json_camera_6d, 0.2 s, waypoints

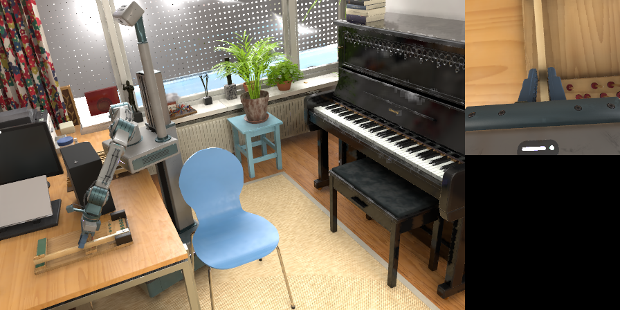R -619 363 1658, -38 89 23, -36 -37 85, 15. Base. Camera 1039, -12 -89 -44
{"arm": {"position": [-0.619, 0.363, 1.658], "rotation": [-0.850, -0.244, -0.467, -0.362, -0.375, 0.854], "gripper": 0.015}, "base": [0.000, 0.000, 0.000]}

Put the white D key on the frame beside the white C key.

{"arm": {"position": [-0.620, 0.347, 1.651], "rotation": [-0.850, -0.244, -0.467, -0.362, -0.375, 0.854], "gripper": 0.015}, "base": [0.000, 0.000, 0.000]}
